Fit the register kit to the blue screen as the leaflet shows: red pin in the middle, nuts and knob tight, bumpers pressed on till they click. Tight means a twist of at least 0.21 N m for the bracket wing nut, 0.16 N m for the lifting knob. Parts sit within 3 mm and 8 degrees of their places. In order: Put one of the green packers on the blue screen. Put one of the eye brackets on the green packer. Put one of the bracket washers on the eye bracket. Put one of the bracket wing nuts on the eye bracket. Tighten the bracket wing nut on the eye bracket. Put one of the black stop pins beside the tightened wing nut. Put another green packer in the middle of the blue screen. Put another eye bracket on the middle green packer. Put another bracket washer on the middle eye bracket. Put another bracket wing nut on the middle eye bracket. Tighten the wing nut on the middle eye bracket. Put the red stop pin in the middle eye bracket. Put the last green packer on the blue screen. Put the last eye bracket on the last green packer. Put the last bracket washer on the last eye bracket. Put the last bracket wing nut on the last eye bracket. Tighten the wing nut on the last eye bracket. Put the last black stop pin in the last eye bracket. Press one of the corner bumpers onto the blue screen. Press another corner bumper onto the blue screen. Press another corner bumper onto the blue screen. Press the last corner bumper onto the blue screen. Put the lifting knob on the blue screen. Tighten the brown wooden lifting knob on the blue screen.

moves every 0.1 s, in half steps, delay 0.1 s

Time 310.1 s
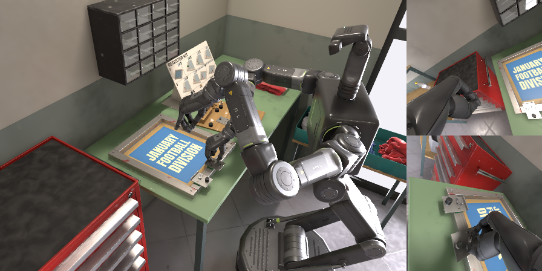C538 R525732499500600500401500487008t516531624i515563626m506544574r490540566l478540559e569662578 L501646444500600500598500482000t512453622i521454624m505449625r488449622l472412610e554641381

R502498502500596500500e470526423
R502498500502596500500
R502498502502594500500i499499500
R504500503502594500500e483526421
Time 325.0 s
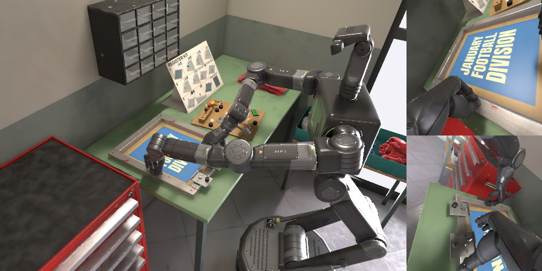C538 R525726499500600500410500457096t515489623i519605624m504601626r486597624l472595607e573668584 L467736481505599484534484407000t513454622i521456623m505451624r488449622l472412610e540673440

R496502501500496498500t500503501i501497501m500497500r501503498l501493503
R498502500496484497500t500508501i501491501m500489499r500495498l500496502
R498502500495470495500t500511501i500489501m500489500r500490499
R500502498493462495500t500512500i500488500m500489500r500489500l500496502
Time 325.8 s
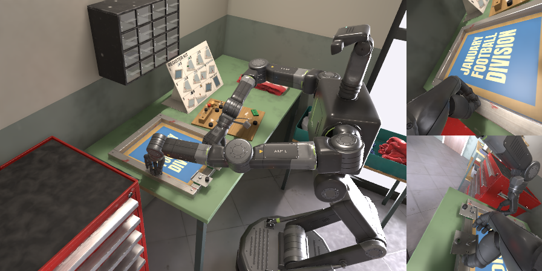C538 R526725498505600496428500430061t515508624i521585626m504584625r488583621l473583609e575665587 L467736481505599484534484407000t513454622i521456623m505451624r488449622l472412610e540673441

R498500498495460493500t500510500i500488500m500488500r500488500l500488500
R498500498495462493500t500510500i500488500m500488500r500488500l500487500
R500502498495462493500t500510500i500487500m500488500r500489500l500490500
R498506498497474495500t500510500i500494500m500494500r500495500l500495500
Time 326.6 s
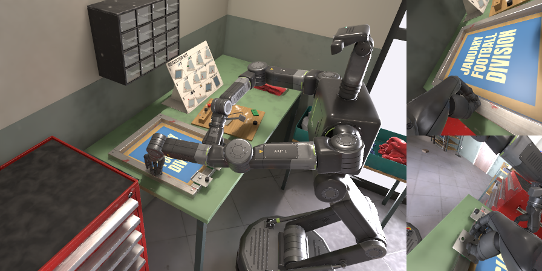C538 R527727498512599494456500410014t515532624i521560625m504562625r488563622l472565609e574668585 L467736481505599484534484407000t513454622i521456623m505451624r488449622l472412610e540673441

R496508501t501514496i500494498m500497499
Rt500501500i500499500m500499500
Rt499496501i500503501m500501501
R494502499
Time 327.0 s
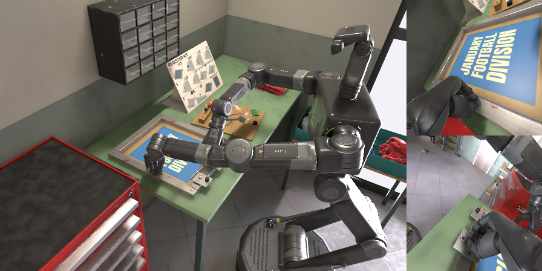C538 R527728498512599494456500410006t516538623i521558624m504560625r488563622l472565609e574669585 L467736481505599484534484407000t513454622i521456623m505451624r488449622l472412610e540673441

hold
Rm500501500
R496506499e498494500
R496512499
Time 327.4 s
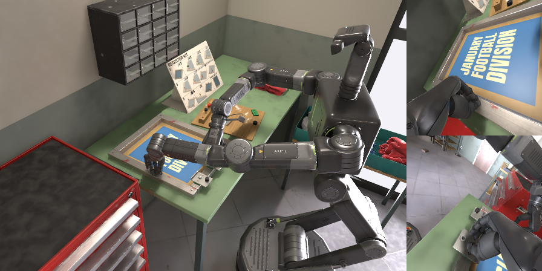C538 R527728498512599494456500410015t515532624i521561625m504562625r488563622l472565609e574669585 L467736481505599484534484407000t513454622i521456623m505451624r488449622l472412610e540673441

R496518499
R496518499
R496514501
R494510501t500501500
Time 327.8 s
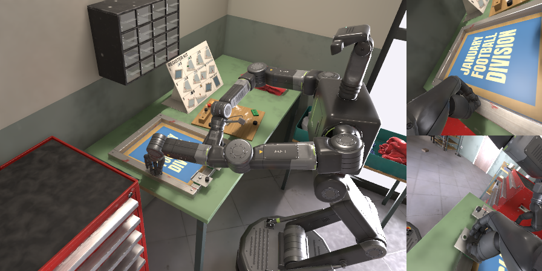C538 R527731498512599494456500410016t515531624i521561625m504562625r488563622l472565609e574669585 L467736481505599484534484407000t513454622i521456623m505451624r488449622l472412610e540673440

hold
hold
R496502499t501502500
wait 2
Rt500501500i500495500m500495500r500495500l500495500
Rt499500500
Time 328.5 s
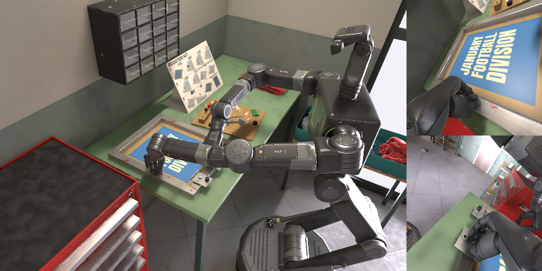C538 R527731498512599494456500410015t515531625i521561625m504562625r488563622l472565609e574670585 L467736481505599484534484407000t513454622i521456623m505451624r488449622l472412610e540673440

Ri500495500m500495500r500495500l500495500
Ri500495500m500494500r500495500l500495500
Ri500495500m500494500r500500499l500495500
Rt500501500i500494500m500499500r500500499l500495500
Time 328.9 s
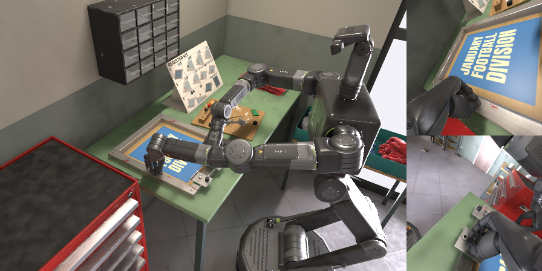C538 R527731498512599494456500410011t515531625i521556626m504557626r487558622l472559609e574670585 L467736481505599484534484407000t513454622i521456623m505451624r488449622l472412610e540673440

Rt502518494i499493497m501496497r500497499l500495500
Rt504535485i499486492m501491494r500497499
Rt506544475i499481487m501486492r501494498
Rt503538478i499483490m500488494
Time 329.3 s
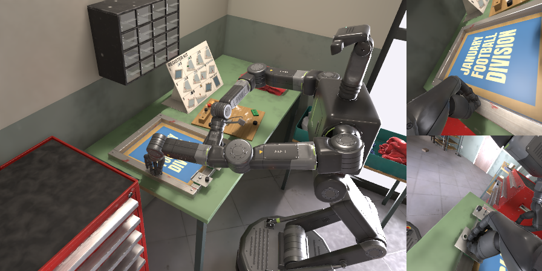C538 R527732498512599494456500410000t518537623i520548624m504555625r487558622l472552609e574670585 L467736481505599484534484407000t513454622i521456623m505451624r488449622l472412610e540673440

Rm500488494l501499500
R493504505500504498500t504528482i499477489
R491504504500524498500t505526483m501492496r500497499
R491504504502546498500
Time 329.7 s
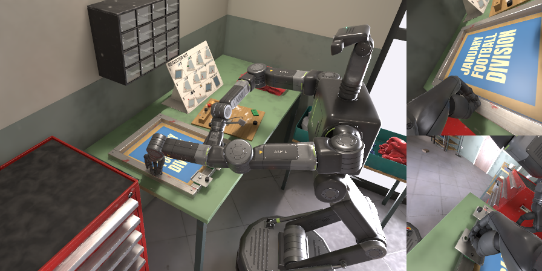C538 R528731497513599493456500410000t515549619i521554625m503550623r488554620l473551609e574670585 L467736481504599484534484407000t513453622i521456623m505451624r488449622l472412610e540673441

R491504504502560500500
R491504504502564500500t505527483i498474487m501491496l500498500
R489504504500566500500m501491496
R489504506500568498500l500502500
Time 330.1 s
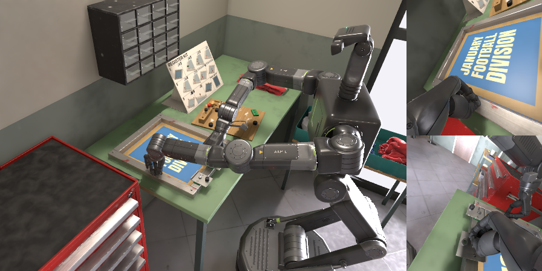C538 R527731496510599490430500429000t515549619i521554625m504548623r488557621l473551609e574667586 L467736481505599485534484407000t513453622i521456623m505451624r488449622l472412610e540673441

R489506506500568498500t506528482i497474487m502491496
R488506508500568498500t506529482
R490506508500568500500e490526476
R490506510502566500500t506529481r500493497
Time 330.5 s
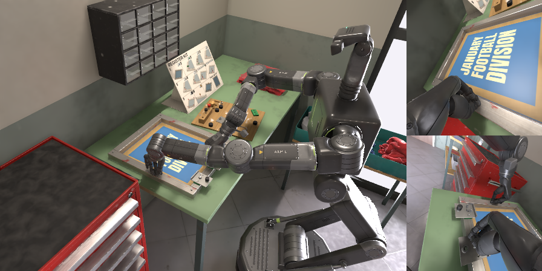C538 R525731495505599486407500464000t515549619i522553626m503546623r488558622l473552609e574672584 L467736481505599485534484407000t513453622i521456623m505451624r488449622l472412610e540673441

R492506511502560498500t506530481
R494506511502552498500
R496506511500548498500r501493497
R496506511500546498500i497473486
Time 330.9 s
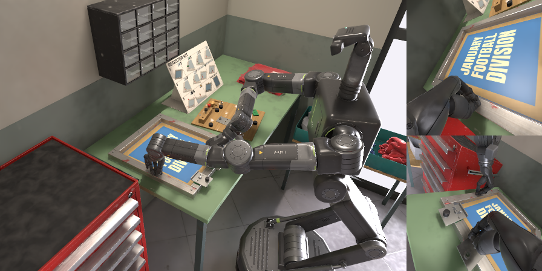C538 R524731494499599485400499500000t514550620i522553626m503545623r487560622l473553609e571676578 L467736481505599485534484407000t513453622i521456623m505451623r488449622l472412610e540673440

R498506512500546498500e488512467
R498506512503544496500r500492497
R500506512503538496500
R500506510503530496500r500492497
